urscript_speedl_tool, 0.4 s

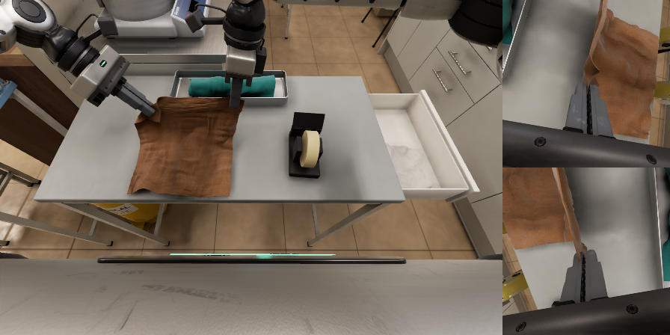R -36 335 342, -17 97 -15, 0 15 99, 2. L -228 349 334, 59 80 -12, 0 -14 -99, 2. Base. Head 0 62. Camera 1248, 0 88 47, 100 0 0

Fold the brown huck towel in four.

speedl(in_tool([0.002, 0.029, -0.004, -0.06, 0.00, -0.01]), a=5) # right
rq_move(255) # right
speedl(in_tool([0.002, -0.031, -0.003, 0.05, 0.00, 0.04]), a=5) # left
rq_move(253) # left
set_base([0.000, 0.000, 0.000])
set_head([0.00, 0.00])
